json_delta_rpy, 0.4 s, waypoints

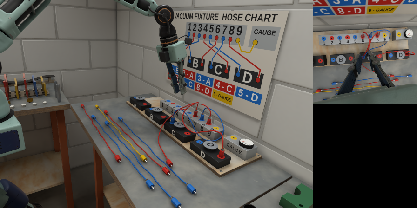R 641 -183 1043, 28 -14 -95, -2 -99 14, 24. Base. Camera -4 -705 1287, 66 66 -36, 72 -69 6

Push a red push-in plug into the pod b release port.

{"arm": {"position": {"x": -44.8, "y": -30.6, "z": -19.3}, "rotation": {"roll": -8.4, "pitch": 18.9, "yaw": 12.0}}, "base": {"forward": -0.1, "left": 0.0, "turn_left": 0.0}}
